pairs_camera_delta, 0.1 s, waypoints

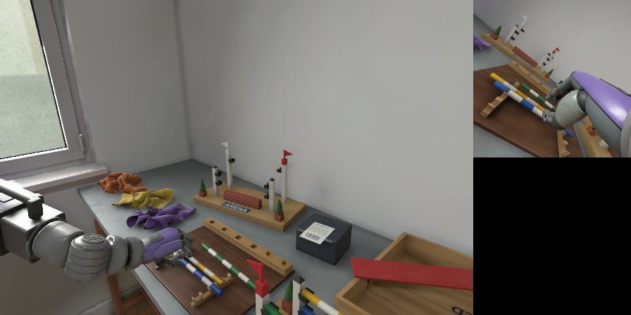R -134 247 685, 41 71 58, 61 -68 40, 18, tips 15 31 122, 24 64 123, 6 64 123, -8 31 78, -18 32 70. Base. Camera 512, -4 -95 -30

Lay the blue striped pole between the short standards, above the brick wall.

position x=+5 y=+8 z=+8 rotation rx=-0.5 ry=-0.7 rz=-0.4 grip=-1 thumb thumb_x=+0 thumb_y=+0 thumb_z=+0 index index_x=+0 index_y=+0 index_z=+0 middle middle_x=+0 middle_y=+0 middle_z=+0 ring ring_x=+0 ring_y=+0 ring_z=+0 little little_x=+0 little_y=+1 little_z=+1 | base forward=+0 left=+0 turn_left=+0.0
